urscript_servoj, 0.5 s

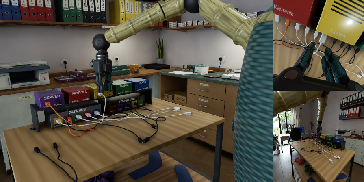R joints 129 26 35 85 -47 -65 47, 850 -216 173, -1 0 -100, -27 -96 0, 32. Torso joints 608. Base. Camera 132 565 398, 54 -81 -23, -84 -55 -2
servoj([2.2560, 0.4505, 0.6163, 1.4819, -0.8255, -1.1431, 0.8281])
rq_move(182)
set_torso([0.608])
set_base([0.000, 0.000, 0.0000])

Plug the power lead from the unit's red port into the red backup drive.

servoj([2.2967, 0.5508, 0.7273, 1.6983, -0.9606, -1.1680, 0.3572])
set_base([0.000, 0.000, 0.0003])
